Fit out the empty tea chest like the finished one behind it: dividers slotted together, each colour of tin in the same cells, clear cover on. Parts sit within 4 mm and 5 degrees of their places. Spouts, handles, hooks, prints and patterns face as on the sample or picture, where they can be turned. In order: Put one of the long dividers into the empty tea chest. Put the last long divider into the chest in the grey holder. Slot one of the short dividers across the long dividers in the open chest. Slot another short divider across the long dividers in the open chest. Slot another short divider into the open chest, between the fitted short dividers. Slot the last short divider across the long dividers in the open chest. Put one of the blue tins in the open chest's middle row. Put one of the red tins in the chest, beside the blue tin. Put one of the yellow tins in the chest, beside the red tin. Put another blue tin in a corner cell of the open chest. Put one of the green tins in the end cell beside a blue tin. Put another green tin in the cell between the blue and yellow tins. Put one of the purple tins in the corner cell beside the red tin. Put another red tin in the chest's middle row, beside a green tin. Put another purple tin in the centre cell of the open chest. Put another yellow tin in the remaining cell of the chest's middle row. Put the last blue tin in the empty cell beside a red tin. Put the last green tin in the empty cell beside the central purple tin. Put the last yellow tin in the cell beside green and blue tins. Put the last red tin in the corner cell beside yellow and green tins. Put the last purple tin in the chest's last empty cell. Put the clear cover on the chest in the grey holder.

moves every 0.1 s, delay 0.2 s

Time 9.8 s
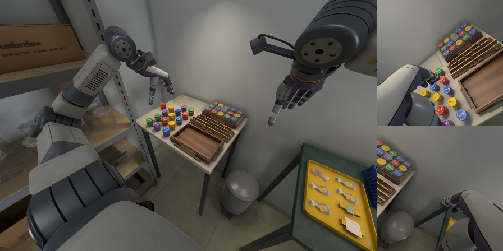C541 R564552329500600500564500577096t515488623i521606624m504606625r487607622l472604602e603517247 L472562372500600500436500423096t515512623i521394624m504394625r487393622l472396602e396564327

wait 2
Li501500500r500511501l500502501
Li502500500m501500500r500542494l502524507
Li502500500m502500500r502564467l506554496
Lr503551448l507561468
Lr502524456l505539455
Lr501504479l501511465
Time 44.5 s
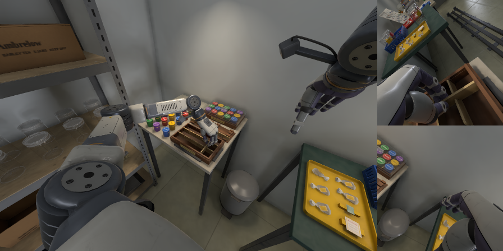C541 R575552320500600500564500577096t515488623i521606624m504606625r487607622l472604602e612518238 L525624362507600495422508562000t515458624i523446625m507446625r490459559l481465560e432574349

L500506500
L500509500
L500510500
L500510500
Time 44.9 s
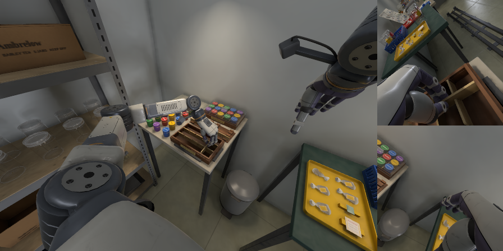C541 R575552320500600500564500577096t515488623i521606624m504606625r487607622l472604602e612518238 L525624362507600496422508562000t515458624i523446625m507446625r490459559l481465560e431575349

L500506500
hold
hold
hold
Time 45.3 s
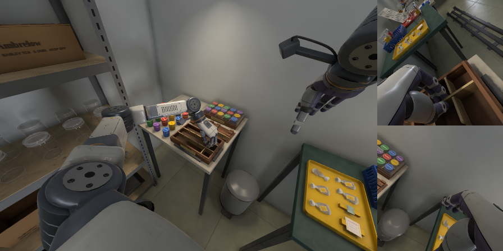C541 R575552320500600500564500577096t515488623i521606624m504606625r487607622l472604602e612518238 L525627362507600495422508562000t515458624i523446625m507446625r490459559l481465560e432575349

Lt504470485i497516493m498515492l500501501
Lt501489496i499505498m499505498
Lt500501500i500499500m500499500l500499500
Lt500503500i500497500m501497500l500499499
Lt500504500i500496500m501496500
hold
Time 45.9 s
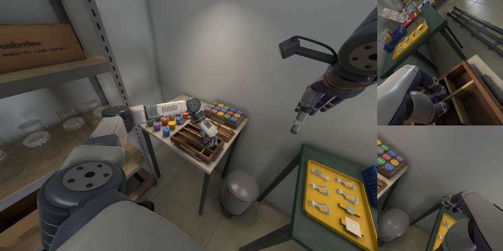C541 R575552320500600500564500577096t515488623i521606624m504606625r487607622l472604602e612518238 L525627362507600495422508562001t515460624i523444625m507444625r490459559l480465561e432576349

Lt500502500i500499500r500500501
L500499500t500502500m499499500r500500502l500498500
L500497501t500502500i500499500r500502503l500497499
L500485501500499500500i500499500r500502503
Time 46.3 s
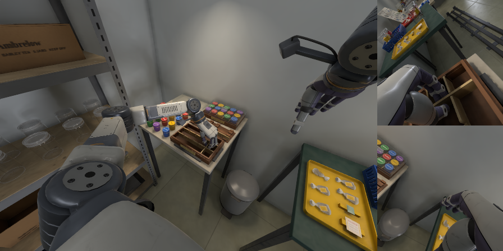C541 R575552320500600500564500577096t515488623i521606624m504606625r487607622l472604602e611518237 L525628362507600495422508562007t515463624i523441625m507441625r490459559l480465560e432576348

L500473503500497500500r500501503l500498499
L499473510500491500500t500501500l500499500
L498483519500484500500r500500502
L497493525500480500500r500500502e490491498
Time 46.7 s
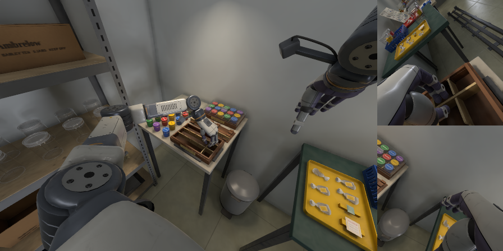C541 R575552320500600500564500577096t515488623i521606624m504606625r487607622l472604602e611518237 L525621362507600495420508560010t515465624i523441625m506441625r490461563l479462559e430573348

L497498526500479501500l500499500
L498500525500479501500r500499501
L498500525500478500500
L498500525500478500500r500499501
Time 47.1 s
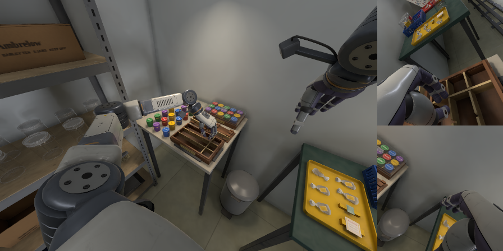C541 R575552320500600500564500577096t515488623i521606624m504606625r487607622l472604602e611518237 L524618372507600497407508537010t515466624i523440625m506441625r490461565l479461559e427570348

L497500525500479500500
L498500525500479501500
L498500526500479501500
L498500525500479501500
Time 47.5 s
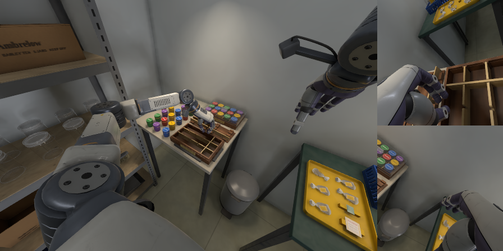C541 R575552320500600500564500577096t515488623i521606624m504606625r487607622l472604602e611518237 L523618382507600499401508509010t515466624i523440625m506441625r490460566l479461559e425569347

L497500525501479500500
L497500525501479500500
L498500525500479501500
L499500525500479501500
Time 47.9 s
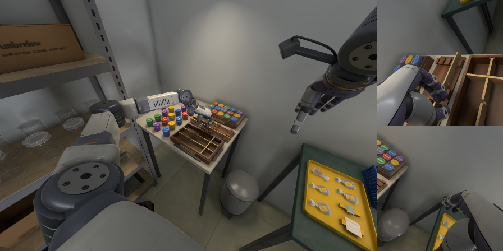C541 R575552320500600500564500577096t515488623i521606624m504606625r487607622l472604602e611518237 L522618392507600501402507480010t515466624i523440625m506441625r490460566l479461559e425569347

L499500525500479501500e504495502
L498500525500479500500
L498499525500479500500
L497500524500479501500
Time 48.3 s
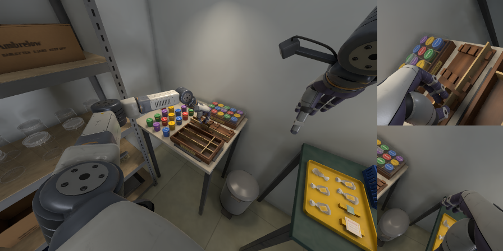C541 R575552320500600500564500577096t515488623i521606624m504606625r487607622l472604602e611518237 L521618402505600502412506453010t515466624i523440625m506441625r490460566l479461559e427567348

L498501523501480501500
L499506520501483501500
L499510514500488501500
L499509508500493500500
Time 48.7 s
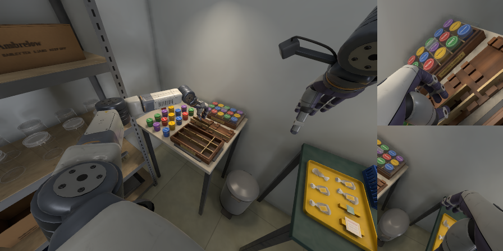C541 R575552320500600500564500577096t515488623i521606624m504606625r487607622l472604602e611518237 L521618411504600504428505430010t515466624i523440625m506441625r490460566l479461559e431568350

hold
hold
hold
L500506500
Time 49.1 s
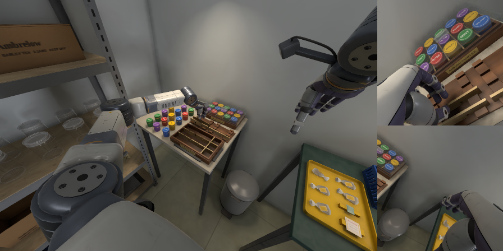C541 R575552320500600500564500577096t515488623i521606624m504606625r487607622l472604602e611518237 L520621414504600504435505424010t515466624i523440625m506441625r490460566l479461559e433569350

L500512501
L500516501
L500514501
L500510500
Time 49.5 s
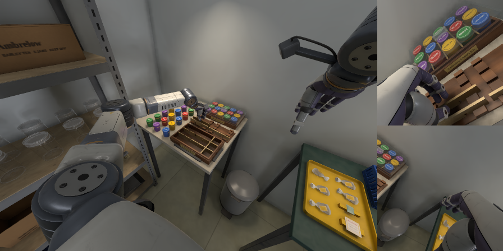C541 R575552320500600500564500577096t515488623i521606624m504606625r487607622l472604602e611518237 L520624415504600504435505425010t515466624i523440625m506441625r490460566l479461559e433570350

hold
hold
hold
Lt500496500i500504500m500505500
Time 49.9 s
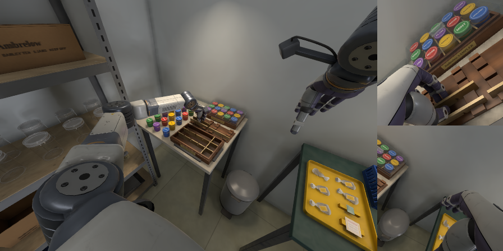C541 R575552320500600500564500577096t515488623i521606624m504606625r487607622l472604602e611518237 L520627415504600504435505425010t515466624i523440625m506441625r490460566l479461559e433571350

hold
Li500505500m500505500
Lt500496500i500505500m500505500
Lt500500501i500505500m500501500
Lt501493498i499503499m499503498
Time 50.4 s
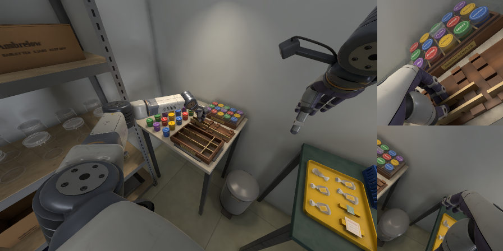C541 R575552320500600500564500577096t515488623i521606624m504606625r487607622l472604602e611518237 L520627415504600504435505425003t515463624i523445625m506445625r490460566l479461559e433571350

Lt503477490i498510495m499510494r500500498l500500498
Lt505463479i496516491m498517490r500500497
Lt506462477i496519490m498519489l501500497
Lt506463478i495521490m497520488r500500497
